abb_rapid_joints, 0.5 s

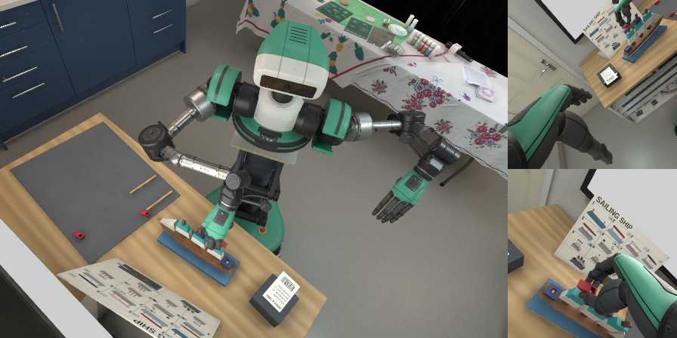R joints 84 29 -67 109 44 -102 78, 525 -47 220, 3 2 -100, 98 -21 2, 12, tips 15 33 124, 23 61 125, 6 60 125, -10 42 56, -22 41 51. L joints 92 118 -50 120 124 -84 -18, 297 412 364, 0 0 -100, -87 49 1, 96, tips 15 12 123, 21 -106 124, 4 -106 125, -13 -107 122, -28 -104 102. Torso joints 245. Base. Camera 894 -8 1146, -59 -1 -81, -25 95 17
T_ROB_R: MoveAbsJ [83.5,29.3,-67.4,108.5,44.0,-101.9,77.7], vmax, fine, tool0;
T_ROB_R: g_MoveTo 12.3;
T_ROB_R: Set_thumb [15.2,32.9,124.0];
T_ROB_R: Set_index [23.4,60.7,125.2];
T_ROB_R: Set_middle [5.9,59.7,125.4];
T_ROB_R: Set_ring [-9.8,42.0,56.1];
T_ROB_R: Set_little [-22.0,41.5,51.2];
T_ROB_L: MoveAbsJ [92.4,117.9,-50.3,119.9,124.0,-84.2,-18.4], vmax, fine, tool0;
T_ROB_L: g_MoveTo 96.0;
T_ROB_L: Set_thumb [15.0,12.0,123.1];
T_ROB_L: Set_index [21.1,-105.7,124.2];
T_ROB_L: Set_middle [4.0,-106.2,125.3];
T_ROB_L: Set_ring [-12.5,-106.9,121.5];
T_ROB_L: Set_little [-28.1,-104.4,102.2];
Set_torso [244.7];
Set_base [0.0,0.0,0.0];

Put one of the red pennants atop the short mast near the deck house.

T_ROB_R: MoveAbsJ [81.9,29.6,-68.4,108.8,42.5,-100.6,78.3], vmax, fine, tool0;
T_ROB_R: g_MoveTo 0.0;
T_ROB_R: Set_thumb [16.2,46.7,119.6];
T_ROB_R: Set_index [22.4,54.1,123.2];
T_ROB_R: Set_middle [5.6,53.0,122.7];
T_ROB_R: Set_ring [-9.9,41.5,56.4];
T_ROB_R: Set_little [-21.7,41.5,51.2];
Set_base [0.2,0.0,0.0];
